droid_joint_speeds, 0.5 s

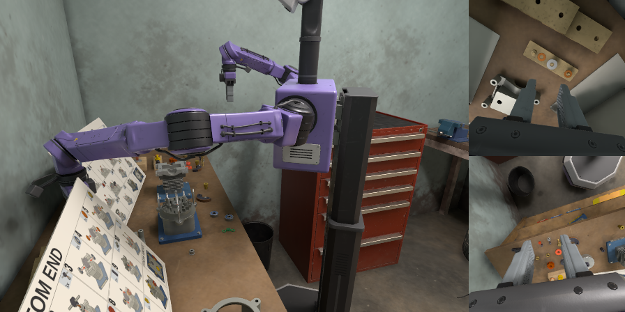R joints 123 73 84 112 -17 -140 73, 419 -329 318, 0 0 -100, -39 92 0, 42. L joints 102 54 62 61 -46 -93 -91, 587 470 102, -1 -1 -100, 84 -54 0, 34. Torso joints 785. Base. Camera 1 1001 534, 27 -90 -34, -96 -28 -1

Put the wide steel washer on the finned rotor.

[0.00, 0.00, 0.00, 0.00, 0.00, 0.00, 0.00, 0.56, -0.13, -0.10, -0.04, -0.18, 0.04, 0.12, -0.02, 0.63, 0.000, 0.000, 0.000, 0.000]
